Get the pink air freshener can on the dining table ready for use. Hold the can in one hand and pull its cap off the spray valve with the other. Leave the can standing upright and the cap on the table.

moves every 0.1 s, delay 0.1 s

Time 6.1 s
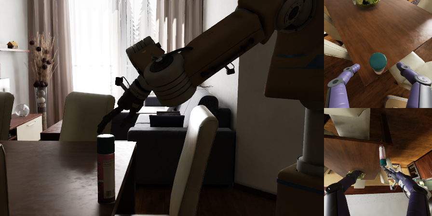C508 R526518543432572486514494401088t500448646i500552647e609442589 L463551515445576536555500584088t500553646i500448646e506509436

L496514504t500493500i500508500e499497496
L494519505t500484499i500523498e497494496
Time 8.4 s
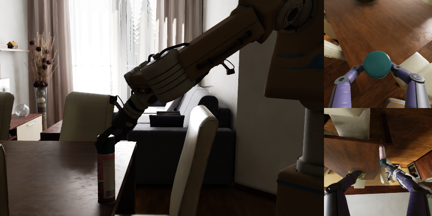C508 R526518543432572486514494401088t500448646i500552647e609442589 L458565518445576536555500584049t500533645i500467646e505507435

R497502500500496503500 L503481501e492488503
R495504501500495505500 L508469502502502498500e488480501
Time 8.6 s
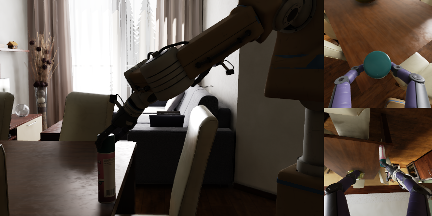C508 R525518543431571484516494401088t500448646i500552647e609442589 L459563518445576536555500584049t500533645i500467646e504506435

R493505502501493507500 L513459503505504496500e489478499
R491504503501491507500 L519453505507505494500e491480498
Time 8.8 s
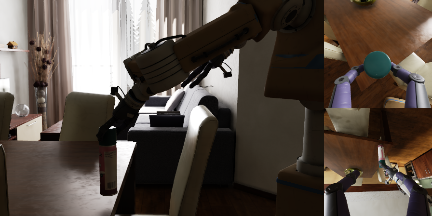C508 R523519543429568482520495402088t500448646i500552647e609444590 L460556519447576539557497582049t500532645i500467646e502502435

R490504502500491508500 L524449507508506493500
R491505502500491508500 L527449508507506493500
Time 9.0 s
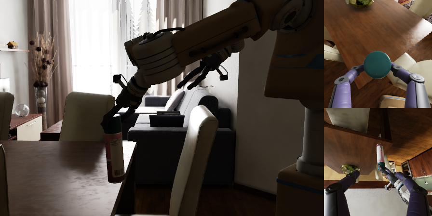C508 R520521544427564476529497404088t500448646i500552647e610449593 L466544520454575547560488579049t500532645i500467646e499495433

R491505502501491508500 L529450509507506493500e489474502
R491506502501491508500 L532453510508507492500e490468498
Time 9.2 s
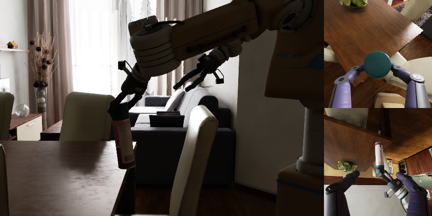C508 R518522544425561473534499406088t500448646i500552647e610451594 L471536522458575551562483576049t500532645i500467646e498493433

R491508501500491508500 L535458510508507492500e492469495
R491511499500491508500 L536463511509508492500e496478495
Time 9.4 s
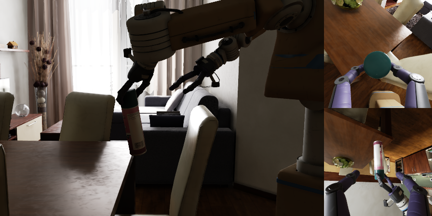C508 R516524544424557468540502408088t500448646i500552647e610455595 L478527524465574558565475572049t500532645i500467646e496486433

R492513499501491508500 L533471510509508492500e500489495
R495512499501492506500 L525481508507506493500e501497495
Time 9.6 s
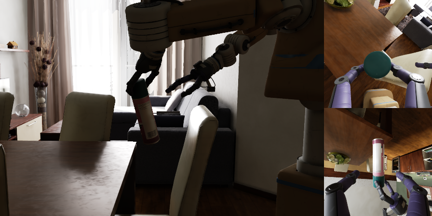C508 R513526544424553463546505411088t500448646i500552647e609460596 L485520526472572564567467566049t500532645i500467646e495481432

R498509499500495504500 L518490505505504495500e501500494
R500504499500498503500 L510495503503502497500
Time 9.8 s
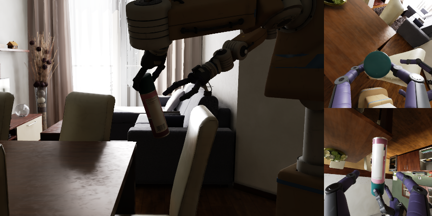C508 R512529544424550459551507414088t500448646i500552647e609464596 L489517528478570568568461562049t500532645i500467646e495480430

hold
hold
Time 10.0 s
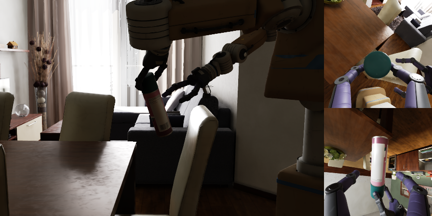C508 R512530543423549458552508415088t500448646i500552647e609466596 L491517528479569569568459561049t500532645i500467646e495480430

hold
R502499500
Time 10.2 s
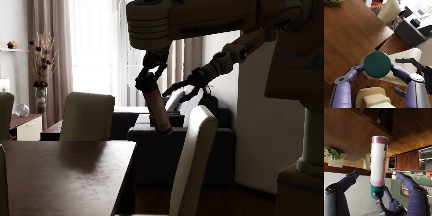C508 R512530543423549458551509415088t500448646i500552647e609466596 L491517528480569569568459561049t500532645i500467646e495480430

hold
L503498500
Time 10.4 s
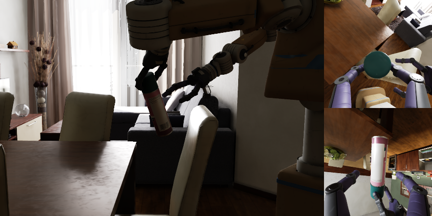C508 R512530543423549458551508415088t500448646i500552647e609466596 L491517528480569569568459561049t500532645i500467646e495480430

hold
hold
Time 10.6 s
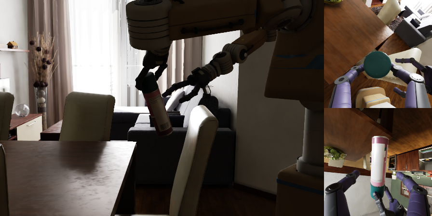C508 R512530543423549458551508415088t500448646i500552647e609466596 L491517528480569569568459561049t500532645i500467646e495480430

L502498500
hold
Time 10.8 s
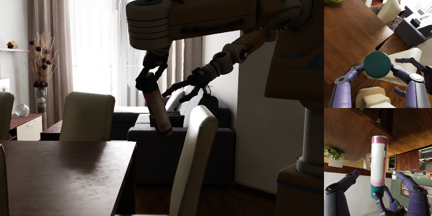C508 R512530543423549459551508415088t500448646i500552647e609466596 L491517528480569569568459561049t500532645i500467646e495480430

hold
hold
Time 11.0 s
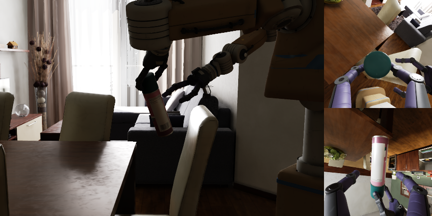C508 R512530543423549459551508415088t500448646i500552647e609466596 L491517528480569569568459561049t500532645i500467646e495480430

hold
Rt500502500
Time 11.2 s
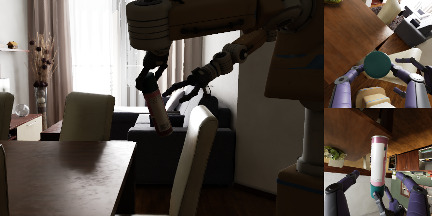C508 R512530543423549459551508415088t500448646i500552647e609466596 L491517528480569569568459561049t500532645i500467646e495480430

R498501498t500505500i500496500
R494503495499499500500t500512500i500485500
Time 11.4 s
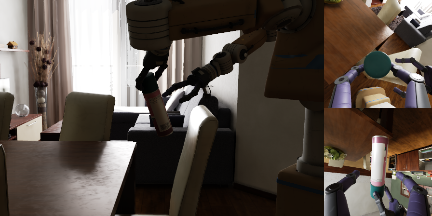C508 R512530543423549459551508415086t500449646i500552647e609466596 L491517528480569569568459561049t500532645i500467646e495480430

R487507491t500503500i500496500
R483510488t500503500i500492500
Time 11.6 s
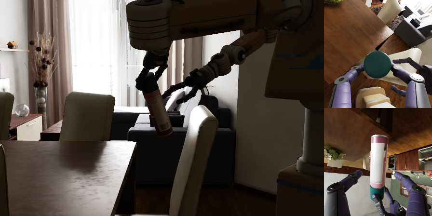C508 R509531542424548457552508415071t500456646i500544647e608468594 L491517528480569569568459561049t500532645i500467646e495480430

R481511487t500515498i500477496
R483510488t500500499i500497500
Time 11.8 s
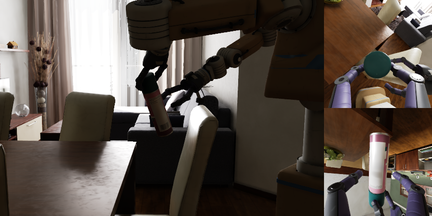C508 R505534539424549457553507415069t500456646i500542647e605471590 L491517528480569569568459561049t500532645i500467646e495480430

R487507491t500501500i500501500
R492504494t500495501i500511501e496513487
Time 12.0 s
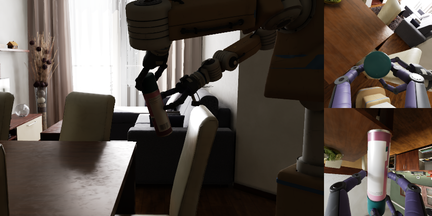C508 R501537537424549457553507415056t500461645i500533646e602474585 L491517528480569569568459561049t500532645i500467646e495480430

Ri500506500e497511493
R501499499t500499500i500503500
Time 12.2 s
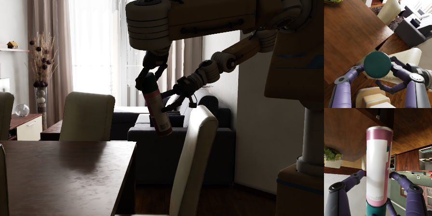C508 R499538536424548457553507415063t500459646i500539647e601477583 L491517528480569569568459561049t500532645i500467646e495480430

hold
Rt500505500i500495500
